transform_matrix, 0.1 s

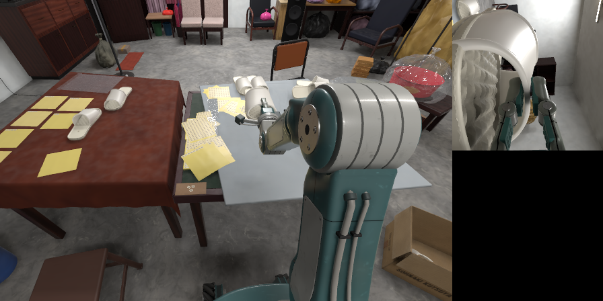R 640 -51 1073, 100 -8 0, -1 -1 100, 7. Base. Head -6 46. Camera 22 142 1485, 69 -7 -72, -10 -99 0
matrix: 0.081 -0.005 0.997 0.640 0.997 -0.008 -0.081 -0.051 0.008 1.000 0.005 1.073; gripper: 0.007
base: 0.000 0.000 0.000
head: -0.100 0.798

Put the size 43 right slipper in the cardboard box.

matrix: 0.081 -0.009 0.997 0.640 0.997 -0.007 -0.081 -0.046 0.008 1.000 0.009 1.074; gripper: 0.000
base: -0.001 -0.010 -0.012
